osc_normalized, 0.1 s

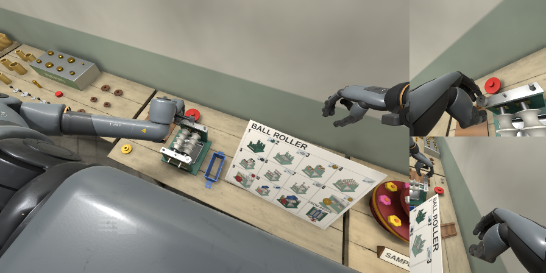R 522 -216 1147, 0 -1 -100, 78 62 0, 21, tips 17 28 123, 25 66 125, 6 65 125, -13 40 67. L 473 285 949, 2 4 -100, -95 -30 -3, 31, tips 17 -24 123, 26 -72 125, 6 -71 125, -13 -40 65. Base. Head 22 60. Camera 113 24 1545, 46 18 -87, 37 -93 0

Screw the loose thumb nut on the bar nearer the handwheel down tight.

[0.000, 0.000, 0.000, 0.000, 0.000, 0.000, 0.55, 0.000, 0.000, 0.000, 0.000, 0.000, 0.000, 0.000, 0.000, 0.000, 0.000, 0.000, 0.000, 0.018, -0.032, 0.000, 0.000, 0.000, 0.000, 0.37, 0.000, 0.000, 0.000, 0.000, 0.000, 0.000, 0.000, 0.000, 0.000, 0.000, 0.000, 0.000, 0.000, 0.000, 0.000, 0.000, 0.000]
